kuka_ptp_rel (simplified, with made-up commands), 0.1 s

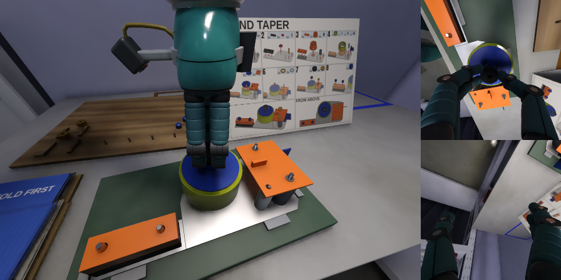R joints 96 86 -67 141 92 -91 8, 344 -250 275, 32 -12 -94, 35 94 0, 126, tips 0 -75 146, 12 74 147, -12 74 147. L joints 72 52 -65 128 -99 92 117, 316 112 117, -1 -2 -100, 89 45 -1, 23, tips 0 20 145, 12 -20 146, -12 -22 146. Torso joints 488. Base. Head 28 40. Camera 183 40 256, 68 36 -64, 47 -88 0

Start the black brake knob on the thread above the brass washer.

R: PTP_REL {A1 0.03, A2 -0.03, A3 0.01, A4 0.03, A5 0.02, A6 -0.03, A7 0.06}
L: PTP_REL {A1 0.57, A2 -0.13, A3 -0.60, A4 -0.08, A5 0.14, A6 -0.07, A7 -11.52}
L: GRIP(8.6)
